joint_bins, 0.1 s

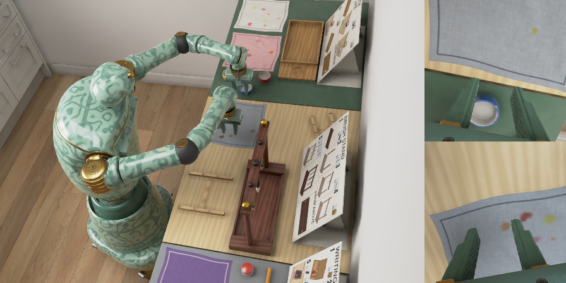R joints 111 -9 -96 62 -115 105 -41, 548 96 81, 0 0 -100, -98 20 0, 39. L joints 96 49 -72 88 126 -124 -20, 589 310 85, 0 0 -100, -98 18 0, 39. Torso joints 183. Base. Camera 724 -1119 1627, -13 60 -79, 99 6 -12

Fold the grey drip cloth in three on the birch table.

120 127 124 119 127 121 123 91 120 119 130 117 115 135 120 91 128 128 128 128
